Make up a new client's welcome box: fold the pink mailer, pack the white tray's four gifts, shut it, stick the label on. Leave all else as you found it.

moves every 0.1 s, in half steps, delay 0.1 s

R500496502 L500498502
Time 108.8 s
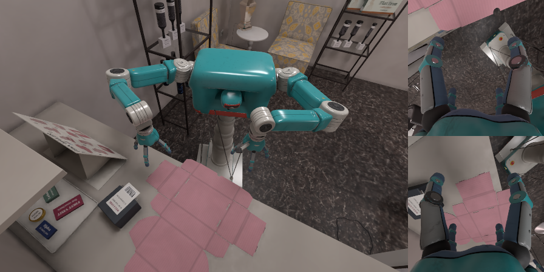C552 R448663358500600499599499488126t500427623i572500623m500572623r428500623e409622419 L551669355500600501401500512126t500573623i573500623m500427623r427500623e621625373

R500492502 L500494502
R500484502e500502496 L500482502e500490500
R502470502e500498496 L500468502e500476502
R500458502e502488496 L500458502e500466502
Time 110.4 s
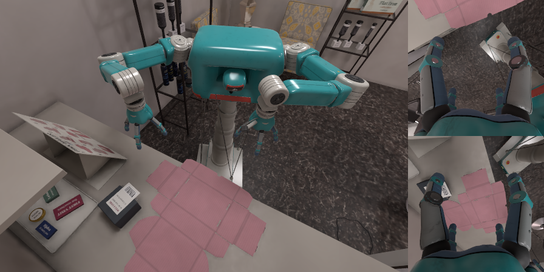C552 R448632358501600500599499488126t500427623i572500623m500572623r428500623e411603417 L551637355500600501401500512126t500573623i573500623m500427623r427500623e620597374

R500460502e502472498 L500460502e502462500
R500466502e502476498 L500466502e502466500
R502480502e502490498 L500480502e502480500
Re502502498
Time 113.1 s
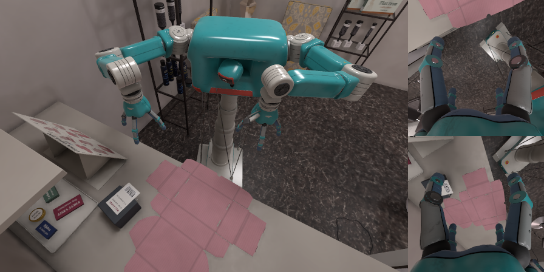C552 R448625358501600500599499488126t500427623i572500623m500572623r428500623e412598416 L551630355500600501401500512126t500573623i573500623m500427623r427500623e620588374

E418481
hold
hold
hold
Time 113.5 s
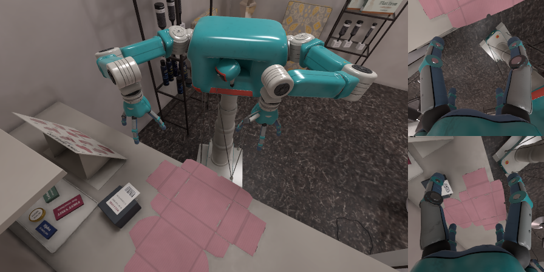C552 R448625358501600500599499488126t500427623i572500623m500572623r428500623e412598416 L551630355500600501401500512126t500573623i573500623m500427623r427500623e620588374

hold
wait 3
E502495
E510475
E520449
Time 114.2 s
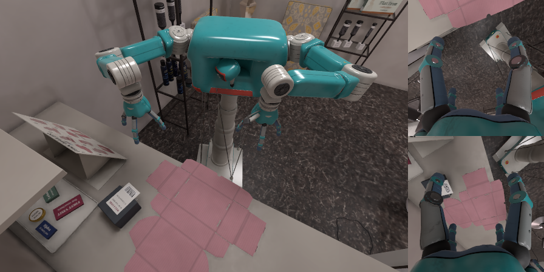C552 R448625358501600500599499488126t500427623i572500623m500572623r428500623e412598416 L551630355500600501401500512126t500573623i573500623m500427623r427500623e620588374

E526431
E525435
E517457
hold
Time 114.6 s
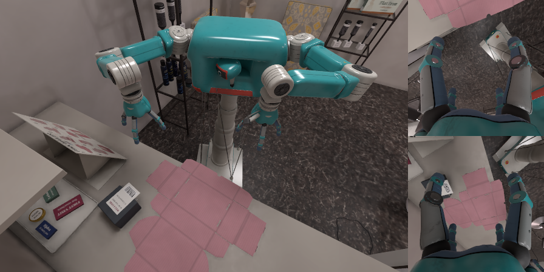C552 R448625358501600500599499488126t500427623i572500623m500572623r428500623e412598416 L551630355500600501401500512126t500573623i573500623m500427623r427500623e620588374

hold
hold
hold
hold
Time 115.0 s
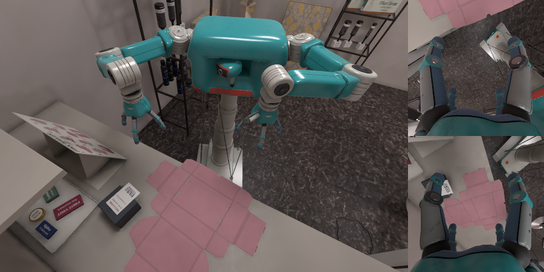C552 R448625358501600500599499488126t500427623i572500623m500572623r428500623e412598416 L551630355500600501401500512126t500573623i573500623m500427623r427500623e620588374

hold
E504503
E523515
E554536
E588559
E614577
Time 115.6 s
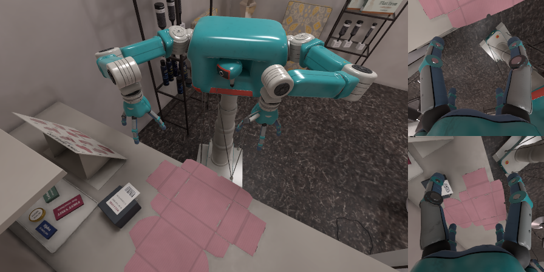C552 R448625358501600500599499488126t500427623i572500623m500572623r428500623e412598416 L551630355500600501401500512126t500573623i573500623m500427623r427500623e620588374

E625583
E618578
E594563
E558539
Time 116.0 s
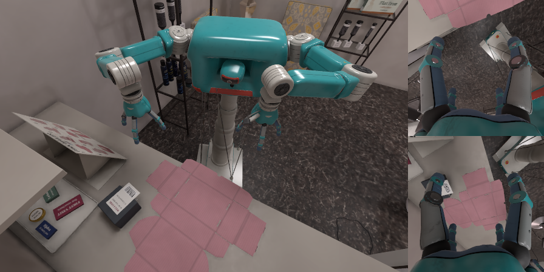C552 R448625358501600500599499488126t500427623i572500623m500572623r428500623e412598416 L551630355500600501401500512126t500573623i573500623m500427623r427500623e620588374

hold
hold
hold
hold
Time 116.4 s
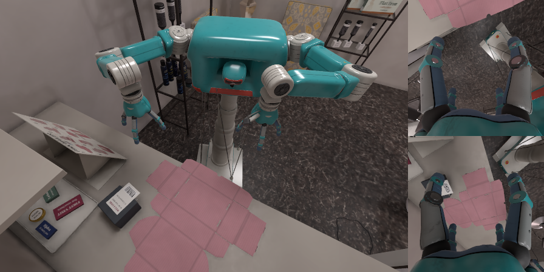C552 R448625358501600500599499488126t500427623i572500623m500572623r428500623e412598416 L551630355500600501401500512126t500573623i573500623m500427623r427500623e620588374

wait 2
B499500501
B494500510
B484500526
L503496508 B474499543
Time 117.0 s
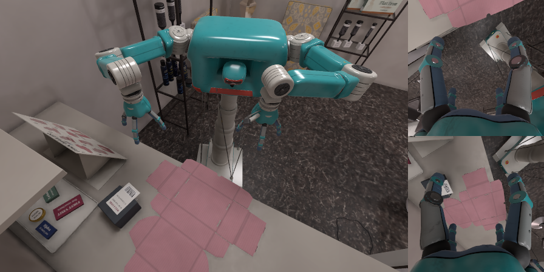C552 R449625358501600500599499489126t500427623i572500623m500572623r428500623e412598416 L552630356501600501401500511126t500573623i573500623m500427623r427500623e621588376

R505492510 L505494512 B467500556
B463501565
R500500498 L500498500 B462503571
B465504572
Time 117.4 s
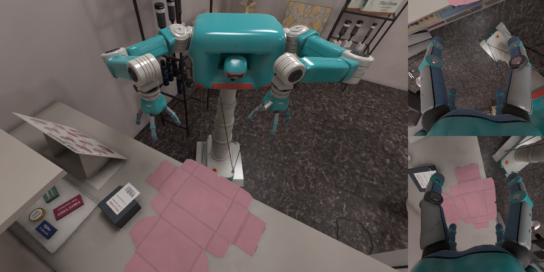C552 R461624361501600500600499499126t500427623i572500623m500572623r428500623e419598414 L564630370500600501400500501126t500573623i573500623m500427623r427500623e631588400

B472505567
B482506558
B494508542
B508508529
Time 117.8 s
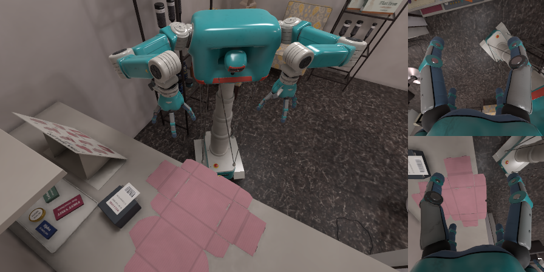C552 R477624365501600499599499513126t500427623i572500623m500572623r428500623e427598411 L577629389500600500401500487126t500573623i573500623m500427623r427500623e639588423

R499500496 B521509521
B534509513
R497500495 L497500493 B545508509
B554508516
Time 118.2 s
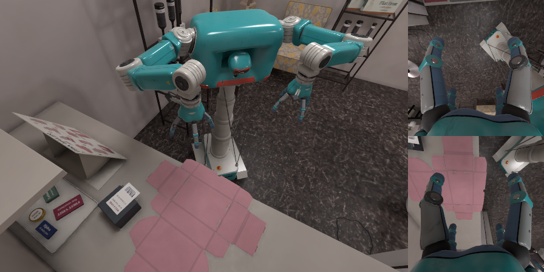C552 R494624351501600500597499525126t500427623i572500623m500572623r428500623e439598391 L591630386500600501403500475126t500573623i573500623m500427623r427500623e648588428

B560509521
R506498500 L504500499 B565509524
R504498499 B565509524
B563510522
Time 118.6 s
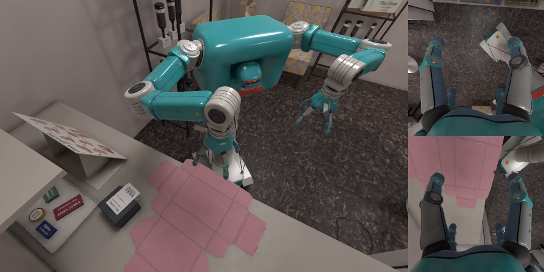C552 R513625326501600500594499534126t500427623i572500623m500572623r428500623e457598356 L606630371500600501406500466126t500573623i573500623m500427623r427500623e660588417

L498496504 B559510518
B551511511
R497494505 L497496505 B540511504
B528512495
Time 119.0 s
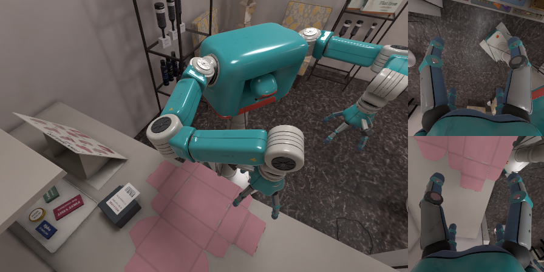C552 R543625295501600500588499547126t500427623i572500623m500572623r428500623e480598323 L629630353500600501412500453126t500573623i573500623m500427623r427500623e674588408

B515513486
B505514477
R492496507 B501513476
B500512476
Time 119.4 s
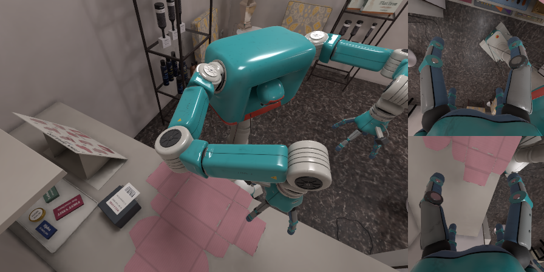C552 R547625289500600500588499547126t500427623i572500623m500572623r428500623e483598316 L632630346500600501412500453126t500573623i573500623m500427623r427500623e678588401

B501511468
L501498498 B502510460
B502509449
R495496502 L496496500 B502507441
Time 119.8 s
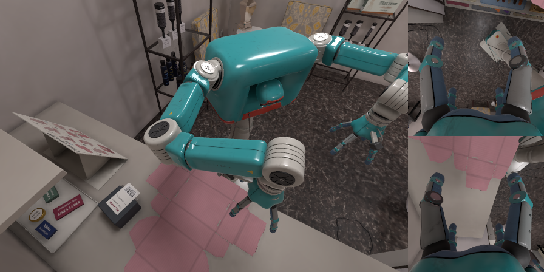C552 R536625290501600500592499540126t500427623i572500623m500572623r428500623e475598322 L626630340500600501408500460126t500573623i573500623m500427623r427500623e676588391

B503505436
B505502431
R501500498 B506500423
L498500500 B506498418
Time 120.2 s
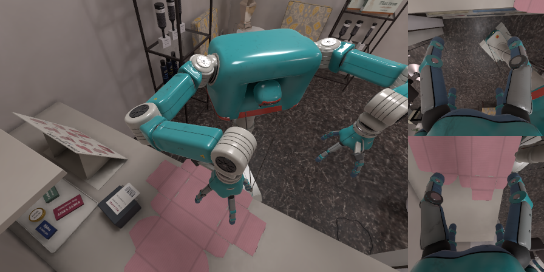C552 R513624297501600500597499523126t500427623i572500623m500572623r428500623e459598338 L611630329500600501403500477126t500573623i573500623m500427623r427500623e669588370

B506495419
R500496502 B507492421
B508489423
B508487426
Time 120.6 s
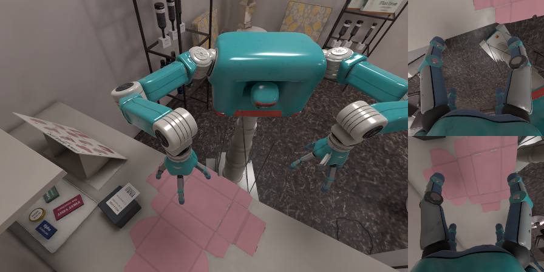C552 R484625311501600499600499498126t500427623i572500623m500572623r428500623e442598364 L587630318500600501400500502126t500573623i573500623m500427623r427500623e653588343

B508484434
B506481444
B504478453
B503475459
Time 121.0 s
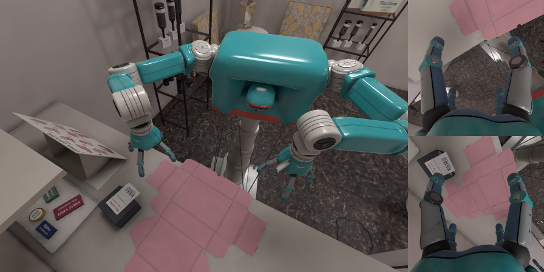C552 R459625329501600499596499473126t500427623i572500623m500572623r428500623e432598392 L560630311501600501404500527126t500573623i573500623m500427623r427500623e631588319

B502473464
R497500499 B500471476
B499469481
R505494502 B498468483
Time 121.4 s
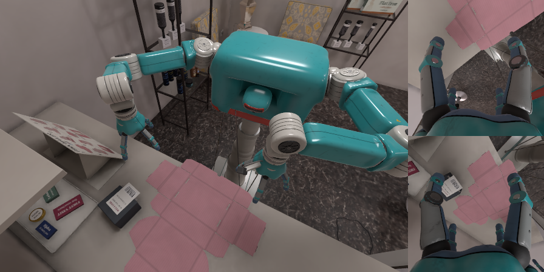C552 R447625341501600499592499460126t500427623i572500623m500572623r428500623e429598407 L545630309501600501408501540126t500573623i573500623m500427623r427500623e616588307

B497467492
L502496504
hold
hold
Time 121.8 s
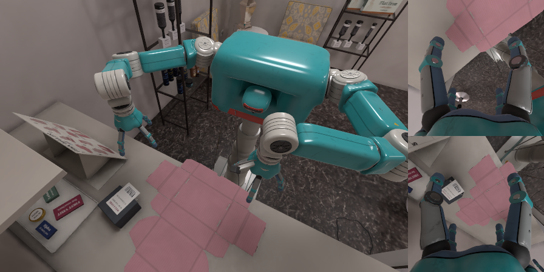C552 R445625344501600499590499457126t500427623i572500623m500572623r428500623e429598410 L542630309501600501410500543126t500573623i573500623m500427623r427500623e613588305

hold
hold
hold
hold
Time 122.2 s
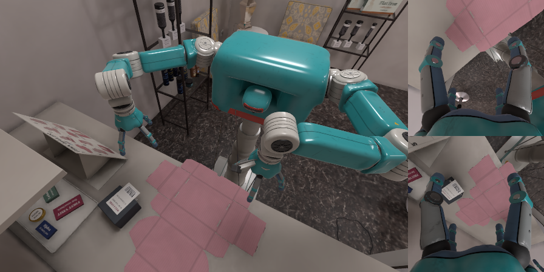C552 R445625345500600499590499457126t500427623i572500623m500572623r428500623e429598411 L542630310501600501410500543126t500573623i573500623m500427623r427500623e613588306

L502496504
hold
hold
R512518505496506495500t500505500i495500500m500495500r505500500e494504514 Lt500495500i495500500m500505500r505500500 B500500500
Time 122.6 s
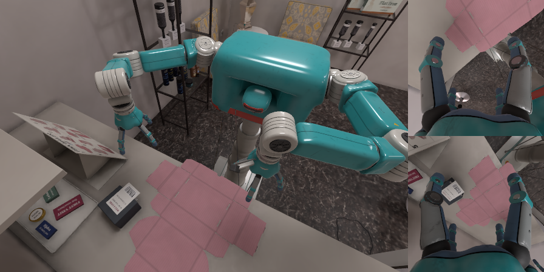C552 R445625346500600499590499457126t500427623i572500623m500572623r428500623e429598412 L542630310501600501410500543126t500573623i573500623m500427623r427500623e612588305

R523540511491514491500t500512500i488500500m500488500r512500500e486512536 Lt500488500i488500500m500512500r512500500
R534564519487520486500t500511500i489500500m500489500r511500500e482526549 Lt500488500i488500500m500512500r512500500e500502500
R545578525482524482500t500509499i490500499m500490499r510500499 Lt500491500i489500500m500511500r511500500
R551584526480528481500t500506499i497500499m500497499r503500499 Lt500494500i496500500m500504500r504500500
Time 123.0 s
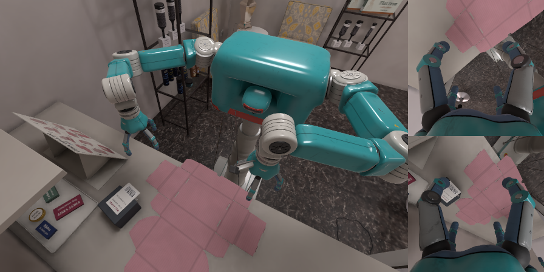C552 R449633347506600493586491449111t500438624i562500624m500562624r438500624e427600418 L541630309501600501410500543111t500562623i562500624m500438624r438500624e612588305

R550588525480528481500t500505500i496500500m500496500r504500500e491566563 Lt500495500i496500500m500504500r504500500
R551592522480528478500t500498501i494500501m500494501r506500501e495566563 Lt500502500i495500500m500505500r505500500
R550590525480530478500t500508502i478500500m500478500r522500500e499560563 Lt500493501i478500499m500522499r522500499
R551590526481530480500t500502500i498500500m500498500r502500500 Lt500499500i499500500m500501500r501500500
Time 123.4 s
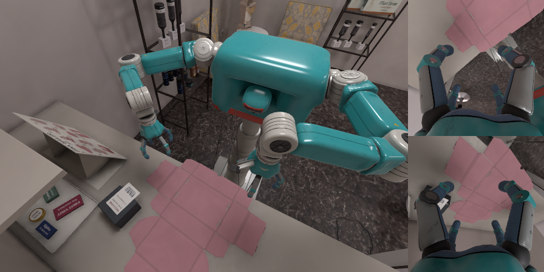C552 R460652351517596476571471435099t500443623i556500623m500556623r444500623e424613431 L541630309501600501410500543099t500556624i556500623m500444623r444500623e612588305

R550588525480528481500t500509499i490500499m500490499r510500499 Lt500491500i490500500m500510500r510500500
R552590524480528481500t500498499i509500499m500509499r491500499 Lt500501499i509500500m500491500r491500500
R549588523481526480500 Lt500502499
R540586518486520485500
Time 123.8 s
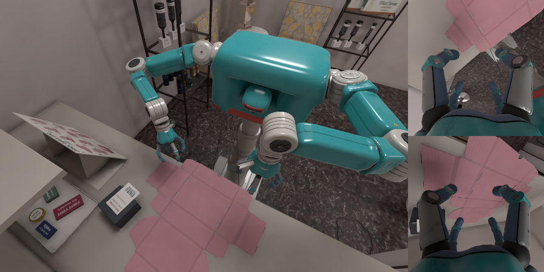C552 R470672356524588458550452428083t500449623i546500623m500546623r454500623e426626444 L542630310501600501410500543084t500551624i547500624m500453624r453500624e612588305

R526578512488514490500i504500500m500504500r496500500
R512568507
R504554505
R501530502
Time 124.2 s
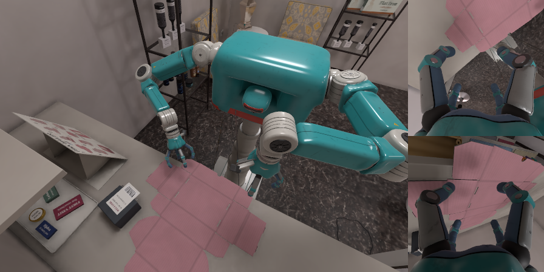C552 R477689358526582448537442427095t500446623i554500623m500554623r446500623e431638451 L542630310501600501410500543095t500554623i554500624m500446624r446500624e612588305

hold
R499500503
hold
hold
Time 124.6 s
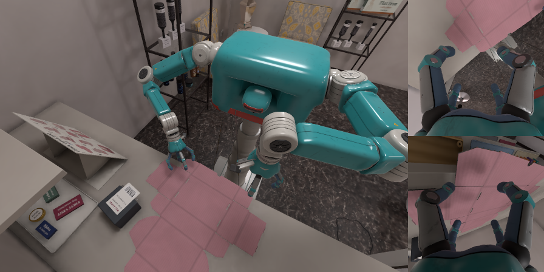C552 R477693358526582449537442427095t500446623i555500623m500555623r445500623e432640451 L542630310501600501410500543095t500554623i554500624m500446624r446500624e612588305

R500496500
L502496504
hold
hold
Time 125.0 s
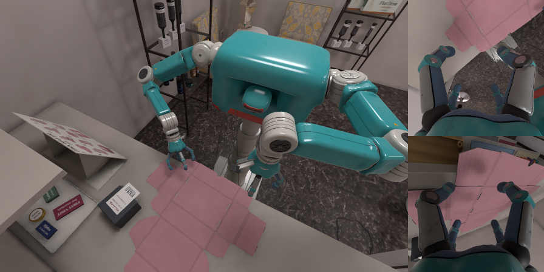C552 R477693358526582449537443427095t500446623i555500623m500555623r445500623e432640451 L542630310501600501410500543095t500554623i554500624m500446624r446500624e612588305

L501496502
hold
hold
hold
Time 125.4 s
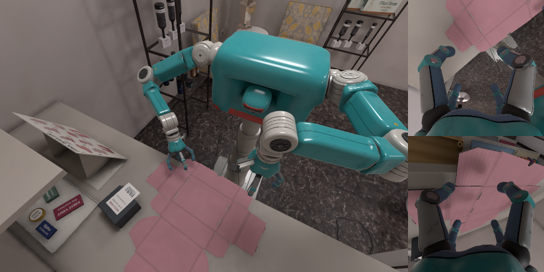C552 R476693358526582449537443427095t500446623i555500623m500555623r445500623e432640451 L542629310501600501410500543095t500554623i554500624m500446624r446500624e612588305

L498500505504500503500
L493504512507500505500
L488508521513500509500e504508498
L483512528520500513500e505514497
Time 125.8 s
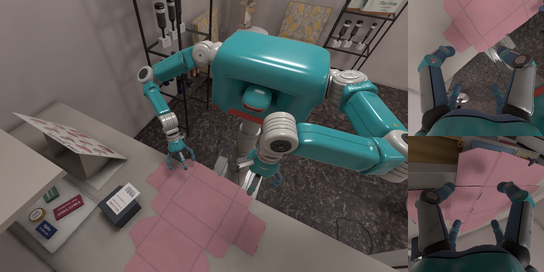C552 R477693358526582449537443427095t500446623i555500623m500555623r445500623e432640451 L541630311499600503410497543095t500554623i554500624m500446624r446500624e613589305

L479512535526500516500e507520496
L475510544530498521500e513526496
L469508551536494524500e513530496
L464502553541492529500e513538496
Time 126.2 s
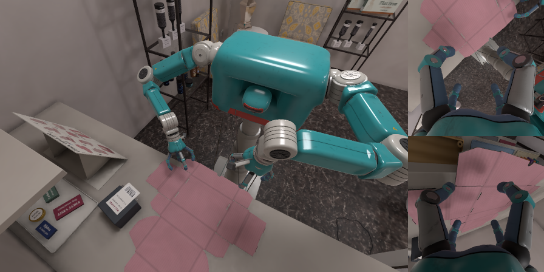C552 R476693358526582449537443427095t500446623i555500623m500555623r445500623e432640451 L536633319487597521411479541095t500554623i554500624m500446624r446500624e614593304

L460494555546490531500e516540497
L458484556552486533500e519540497
L458472550557480534500e521544498
L456460537560474535500e522550500
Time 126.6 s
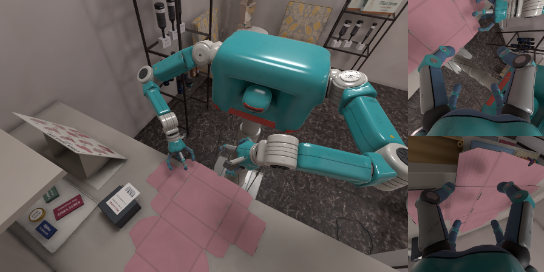C552 R477693358526582449537443427095t500446623i555500623m500555623r445500623e433640451 L526632331464579549417449521095t500554623i554500624m500446624r446500624e617601304

L456452524563468534500e528550502
L458444509567464532500e527554505
L460434495571462532500e521556507
L462428481577458529500e522556509
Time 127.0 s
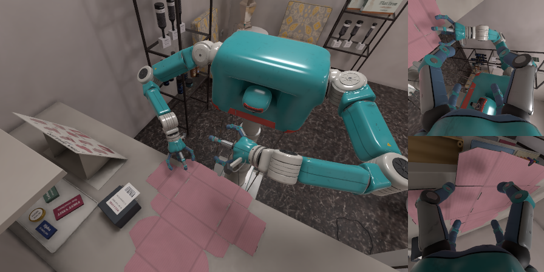C552 R476693358526582449537443427095t500446623i555500623m500555623r445500623e432640451 L516621337435539565433431475095t500554623i554500624m500446624r446500624e622611304

L469428464582456522500e519554511
L475436445586454516500e516556514
L482454427588452511500e515556517
L490482411589450503500e516556519
